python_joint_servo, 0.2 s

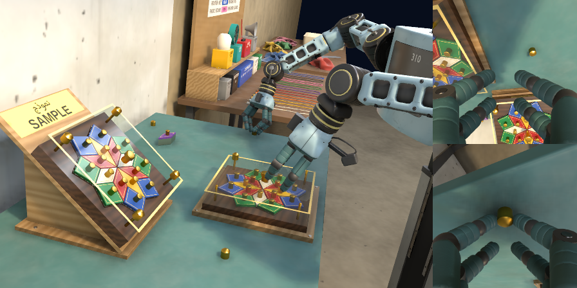R joints 45 101 -82 94 -53 45 11, 359 -503 26, 27 32 -91, -77 64 0, 15, tips 18 -15 131, 19 16 131, -19 15 130, -19 -15 130. L joints 112 75 -115 133 -101 62 120, 436 211 174, 36 -21 -91, 50 86 0, 20, tips 18 18 131, 19 -18 131, -19 -18 131, -19 18 131. Torso joints 714. Base. Camera 659 967 522, -11 -93 -36, -99 8 10
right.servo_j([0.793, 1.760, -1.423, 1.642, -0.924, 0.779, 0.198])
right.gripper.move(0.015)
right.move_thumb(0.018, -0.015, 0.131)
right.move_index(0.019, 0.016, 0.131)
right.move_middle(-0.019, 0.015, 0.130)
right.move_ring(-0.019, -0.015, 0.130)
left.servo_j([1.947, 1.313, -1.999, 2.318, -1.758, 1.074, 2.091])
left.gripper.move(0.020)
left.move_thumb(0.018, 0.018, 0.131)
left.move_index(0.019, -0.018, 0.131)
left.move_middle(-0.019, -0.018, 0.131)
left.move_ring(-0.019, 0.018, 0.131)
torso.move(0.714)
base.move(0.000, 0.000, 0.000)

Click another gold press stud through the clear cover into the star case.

right.servo_j([0.794, 1.762, -1.422, 1.644, -0.924, 0.781, 0.199])
right.gripper.move(0.000)
right.move_thumb(0.018, -0.011, 0.129)
right.move_index(0.019, 0.009, 0.128)
right.move_middle(-0.019, 0.010, 0.129)
right.move_ring(-0.019, -0.010, 0.129)
left.move_index(0.019, -0.019, 0.131)
